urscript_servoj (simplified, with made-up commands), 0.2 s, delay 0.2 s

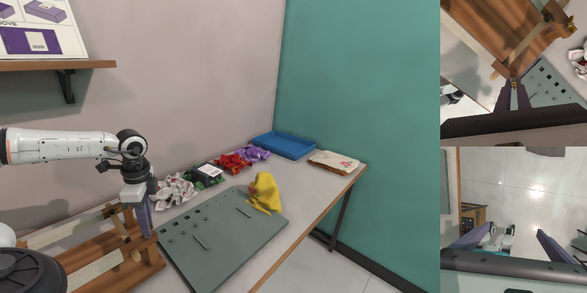R joints 135 32 -106 93 -52 98 -122, 416 -145 416, 0 0 -100, 0 -100 0, 128. L joints 58 112 -70 115 -84 77 146, 262 535 165, 0 0 -100, 62 79 0, 14. Torso joints 389. Base. Head 49 24. Camera 131 69 613, 60 69 -41, 75 -66 0
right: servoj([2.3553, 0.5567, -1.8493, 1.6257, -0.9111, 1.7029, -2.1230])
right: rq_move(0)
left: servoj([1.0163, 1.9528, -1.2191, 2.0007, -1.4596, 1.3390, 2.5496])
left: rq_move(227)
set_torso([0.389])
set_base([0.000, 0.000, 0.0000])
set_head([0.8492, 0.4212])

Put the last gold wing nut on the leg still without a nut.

left: servoj([1.0119, 1.9495, -1.2256, 2.0055, -1.4657, 1.3284, 2.5561])
left: rq_move(255)
